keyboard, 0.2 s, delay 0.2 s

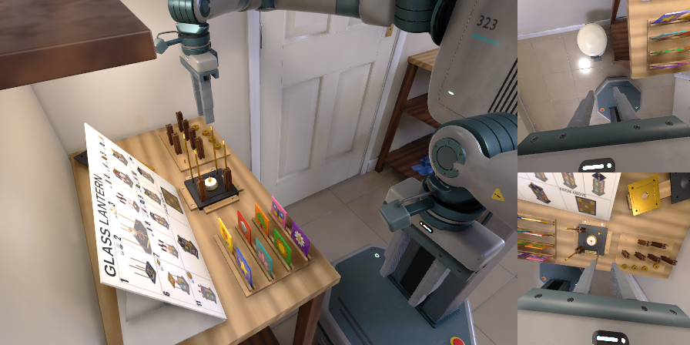R -141 419 708, 1 100 -1, -50 1 87, 36. L 224 451 251, 0 100 0, -50 0 86, 46. Base. Camera 630, 0 66 75, 100 1 0

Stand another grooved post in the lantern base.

R> a13 f29 w19
